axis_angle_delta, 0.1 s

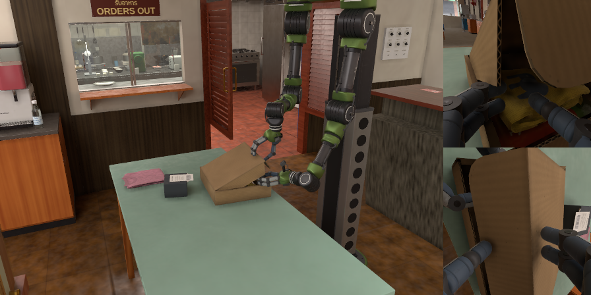R 436 48 174, 59 -5 -80, 80 -6 59, 54, tips 0 -37 146, 12 34 147, -12 34 146. L 465 119 87, 82 -55 -14, -56 -83 -1, 24, tips 0 21 145, 12 -20 147, -12 -20 147. Base. Camera 1192 1477 805, -34 -87 -34, -93 37 -2

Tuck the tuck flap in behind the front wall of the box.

right position: -0.1 -2.0 -0.1; rotation: -0.06 0.07 -1.00 0.5; gripper: 5.4; thumb: 0.0 0.0 0.0; index: 0.0 -0.1 -0.1; middle: 0.0 0.0 0.0
left position: -0.1 0.0 -0.2; rotation: -0.50 0.85 0.16 0.5; gripper: 2.5; thumb: 0.0 0.0 0.0; index: 0.0 0.0 0.0; middle: 0.0 0.0 -0.1
base: 0.0 0.0 0.0
